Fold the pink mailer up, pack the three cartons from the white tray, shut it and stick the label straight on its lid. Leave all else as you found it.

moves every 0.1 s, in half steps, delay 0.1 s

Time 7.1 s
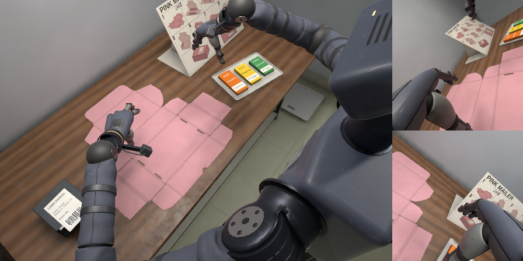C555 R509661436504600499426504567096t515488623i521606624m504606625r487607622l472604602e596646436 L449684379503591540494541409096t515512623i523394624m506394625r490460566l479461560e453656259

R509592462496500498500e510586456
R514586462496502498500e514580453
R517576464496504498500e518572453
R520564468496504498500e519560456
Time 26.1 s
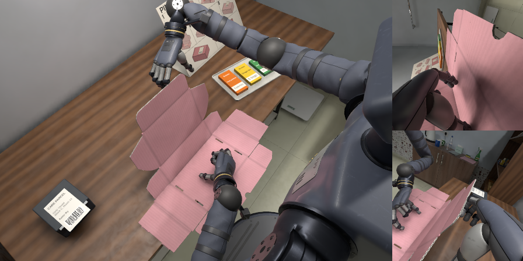C555 R485662406520594471447486416096t514470614i523581605m504584611r487579606l468569591e556643416 L511715361446570548438506422083t510501625i519403625m506403625r491459564l479461558e492686247

R501502503500500500500
hold
hold
R501540498502498496500
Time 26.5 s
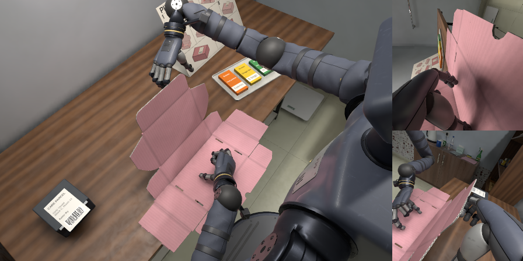C555 R485662406521594472448486416096t514470614i523581605m504584611r487579606l468569591e555642416 L511715361446570548438506422084t510501625i519403625m506403625r491459564l479461558e492686247

R503580495504498491500
R504598491505496489500
R504596491507496490500e505524494
R507592490508498493500e512522499
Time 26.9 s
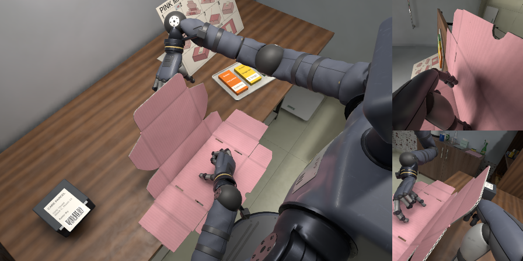C555 R486678405527593475449492414096t514470614i523581605m504584611r487579606l468569591e555647414 L511715361446570548438506422084t510502625i519403625m506403625r491459564l479461558e492686247

R511588490508502493500e517530497
R512586488509504495500
R513588486511506496500
R513586486511506496500
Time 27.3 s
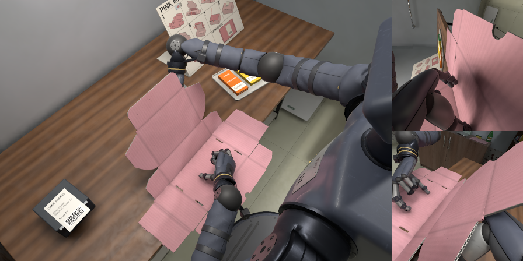C555 R489694403531593480448499415096t514470614i523581605m504584611r487579606l468569591e558653413 L511715361446570548438506422084t510502625i519403625m506403625r491459564l479461558e492686247

R514578485511506496500
R519546483511504501500
R526510479510502507500t499499500
R532480475511500514500
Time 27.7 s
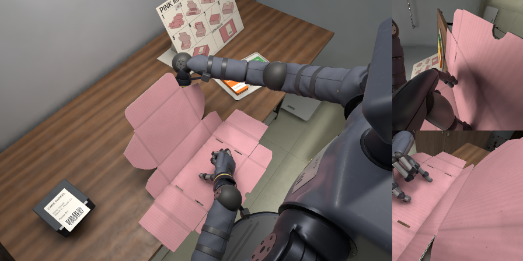C555 R493709399532594486444507417096t514470614i523581605m504584611r487579606l468569591e563661412 L511715361446570548438506422084t510502625i519403625m506403625r491459564l479461558e492686247

R536464471513500520500
R543464467516498523500t498493495e581512530
R549470464516498526500t497491494
R553484459516498523500t497492494
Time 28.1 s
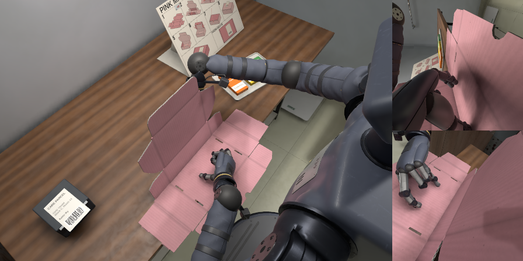C555 R501703393518598497444507418095t513472616i523581605m504584611r487579606l468569591e578665417 L511715361446570548438506422084t510502625i519403625m506403625r491459564l479461558e492686247

R554494457513498520500t500497498
R550506460508496515500t502500500
R547514463505496509500t502501501
R540524468t502501501
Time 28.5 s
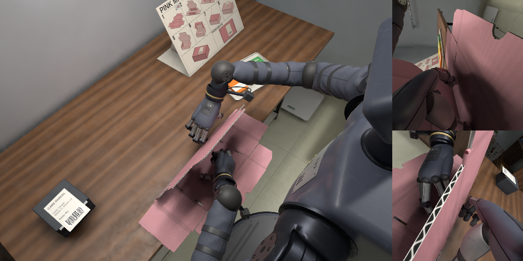C555 R510702386505600505443507418096t512467612i523580605m504584611r487579606l468569591e594668420 L511715361446570548438506422084t510502625i519403625m506403625r491459564l479461558e492686247

R532528475t501501501
R519518485
hold
hold
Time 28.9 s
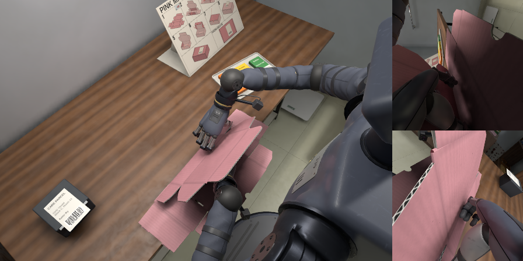C555 R516706381503600506443507418096t514469614i521579604m504584611r487579606l468569591e600670419 L512715361446569548438506422084t509502625i518403625m506403625r491459564l480461558e492687247

R507508495
R503504499
R481490517496496494500
R457472539491494487500
R442468561485492481500
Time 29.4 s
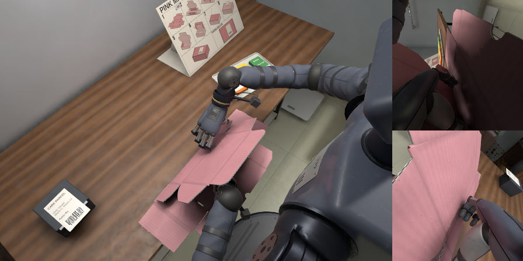C555 R514704383506600503443506418096t514469614i523580604m504584611r487579606l468569591e598670419 L511715361446569548438506422084t510502625i519403625m506403625r491459564l479461558e492687247

R443474572480492477500
R461486581482492482500
R477496589487492489500
R490504593492492494500
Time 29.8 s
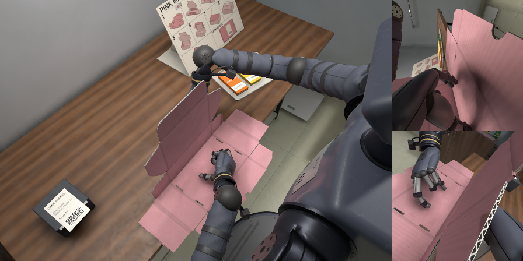C555 R504699398520598491449503414096t514469614i523581605m504584611r487579606l468569591e582664420 L511715361446570548438506422084t510502625i519402625m506403625r491459564l479461558e492686247

R497504594493494497500
R517502588496508503500
R537498580503522508500 L496512500
R555494566506530512500 L499496497489498495500
